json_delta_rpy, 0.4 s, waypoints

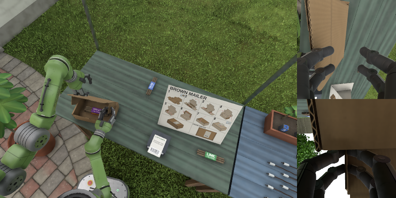R 564 -40 122, 100 -4 -7, 4 100 2, 0, tips 18 -7 144, 18 5 144, -18 6 144, -18 -6 144. L 590 81 293, 27 -6 -96, 96 7 26, 43, tips 18 30 147, 18 -29 146, -18 -29 147, -18 29 146. Base. Camera 175 -336 1079, 48 8 -88, 22 -97 3

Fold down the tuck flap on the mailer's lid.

{"right": {"position": {"x": 1.0, "y": -1.1, "z": -1.2}, "rotation": {"roll": 0.2, "pitch": 0.1, "yaw": 0.0}, "thumb": {"thumb_x": 0.1, "thumb_y": 24.0, "thumb_z": -15.8}, "index": {"index_x": 0.0, "index_y": -32.0, "index_z": -23.0}, "middle": {"middle_x": 0.0, "middle_y": -35.2, "middle_z": -26.2}, "ring": {"ring_x": 0.0, "ring_y": 36.5, "ring_z": -26.7}}, "left": {"position": {"x": -21.4, "y": -65.2, "z": -35.5}, "rotation": {"roll": 2.1, "pitch": -0.7, "yaw": -3.6}, "grip": 0.36, "thumb": {"thumb_x": 0.0, "thumb_y": 1.3, "thumb_z": 0.0}, "index": {"index_x": 0.0, "index_y": -0.8, "index_z": 0.0}, "middle": {"middle_x": 0.0, "middle_y": -1.8, "middle_z": 0.0}, "ring": {"ring_x": 0.0, "ring_y": 1.7, "ring_z": 0.0}}, "base": {"forward": -0.1, "left": 0.0, "turn_left": 0.0}}
